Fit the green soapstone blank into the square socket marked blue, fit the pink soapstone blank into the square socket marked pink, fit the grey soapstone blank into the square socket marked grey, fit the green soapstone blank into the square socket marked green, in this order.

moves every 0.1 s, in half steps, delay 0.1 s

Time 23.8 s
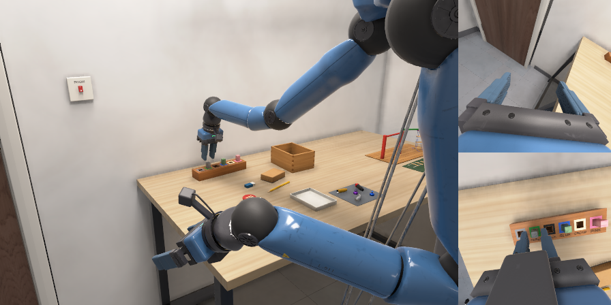C518 R475617580485597521583500556027e539558509 L470603398434554553556488582094e585586348

hold
hold
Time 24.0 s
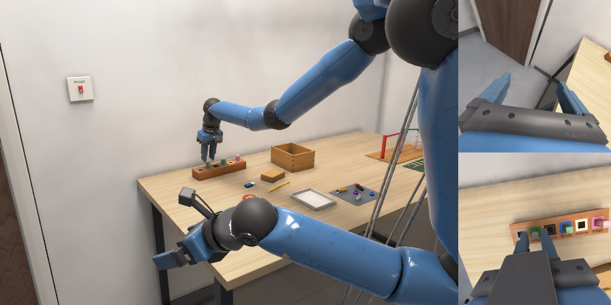C518 R475618580485597521583500556027e539558509 L470603398434554553556488582094e585586348

R500500500
R500504500
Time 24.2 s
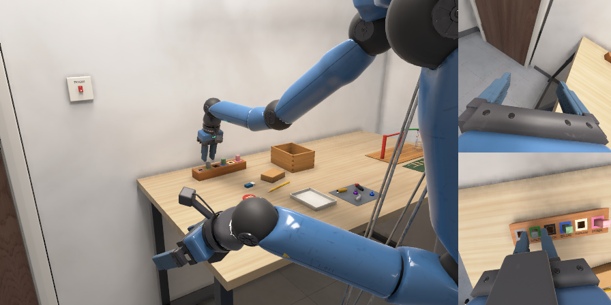C518 R475618580485597521583500556027e539558509 L470603398434554553556488582094e585586348

R500518500
R500534498502502500500
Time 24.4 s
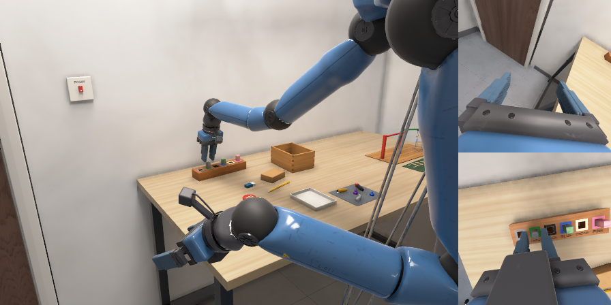C518 R475619580485597521583500556027e539558509 L470603398434554553556488582094e585586348

R500532498
R500522500
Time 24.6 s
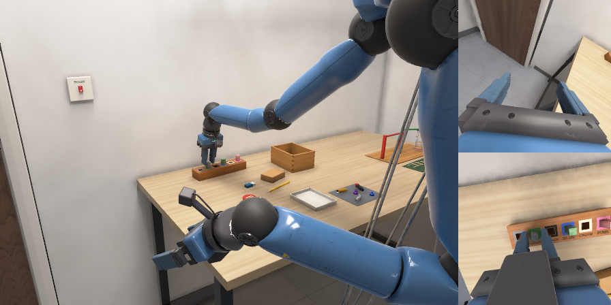C518 R475623579486596522583500555027e539558509 L470603398434554553556488582094e585586348

R500510500
hold
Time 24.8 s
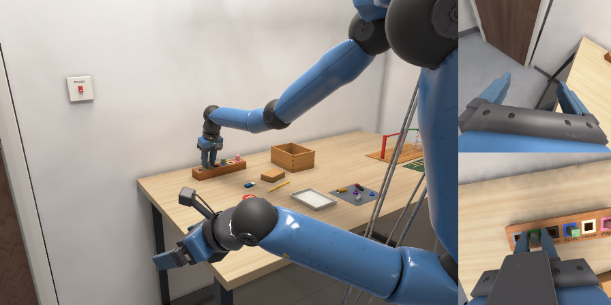C518 R475625579486596522583500555027e538558509 L470603398434554553556488582094e585586348

hold
hold
R500498500500500500483
